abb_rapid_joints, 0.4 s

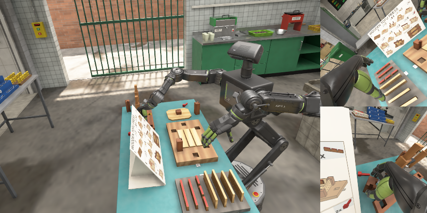R joints 96 32 -104 78 55 -77 120, 661 -233 100, 30 17 -94, 50 -87 0, 46, tips 15 16 125, 23 77 125, 6 77 126, -10 40 66, -21 39 60. L joints -18 118 33 91 119 -64 -4, 481 382 313, 0 0 -100, -94 34 0, 96, tips 15 12 123, 21 -106 124, 4 -106 125, -13 -107 122, -28 -104 102. Torso joints 344. Base. Camera 938 972 903, -29 -82 -49, -93 36 -6
T_ROB_R: MoveAbsJ [95.7,32.4,-103.8,78.2,54.7,-76.6,120.4], vmax, fine, tool0;
T_ROB_R: g_MoveTo 46.3;
T_ROB_R: Set_thumb [15.2,16.1,124.7];
T_ROB_R: Set_index [23.4,77.5,125.0];
T_ROB_R: Set_middle [6.3,77.4,125.7];
T_ROB_R: Set_ring [-9.8,40.4,66.1];
T_ROB_R: Set_little [-21.5,38.9,59.7];
T_ROB_L: MoveAbsJ [-18.5,118.0,33.4,91.5,119.3,-63.7,-3.7], vmax, fine, tool0;
T_ROB_L: g_MoveTo 96.0;
T_ROB_L: Set_thumb [15.1,12.0,123.1];
T_ROB_L: Set_index [21.1,-105.6,124.2];
T_ROB_L: Set_middle [4.0,-106.2,125.3];
T_ROB_L: Set_ring [-12.6,-106.9,121.5];
T_ROB_L: Set_little [-28.2,-104.4,102.2];
Set_torso [344.0];
Set_base [0.0,0.0,0.0];

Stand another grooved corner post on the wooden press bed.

T_ROB_R: MoveAbsJ [92.9,32.2,-104.1,77.8,52.3,-74.8,122.1], vmax, fine, tool0;
T_ROB_R: g_MoveTo 31.0;
T_ROB_R: Set_thumb [15.2,24.4,124.7];
T_ROB_R: Set_index [23.4,68.8,125.8];
T_ROB_R: Set_middle [6.3,67.1,125.7];
T_ROB_R: Set_little [-21.4,38.9,59.6];
T_ROB_L: MoveAbsJ [-18.4,118.0,33.4,91.5,119.3,-63.7,-3.7], vmax, fine, tool0;
Set_base [0.1,0.1,0.0];
